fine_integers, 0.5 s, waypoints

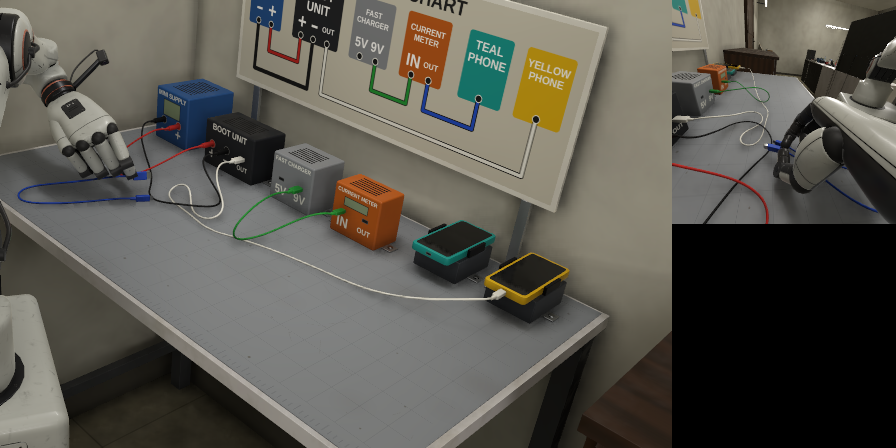R 399 512 28, 50 -20 -85, -1 -97 23, 0, tips 25 56 154, 26 77 156, 9 64 89, -15 61 80, -31 59 73. Base. Camera 60 -885 674, 45 78 -44, 89 -43 14
39915,51208,2830,28194,778,7485,0,2479,5570,15415,2621,7706,15635,950,6414,8929,-1470,6095,7980,-3113,5913,7259,0,0,0

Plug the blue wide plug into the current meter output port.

39856,51179,3925,28154,759,7499,48,2552,5858,15247,2722,7383,15446,943,6412,8995,-1506,6147,7938,-3050,5871,7274,4,-6,0
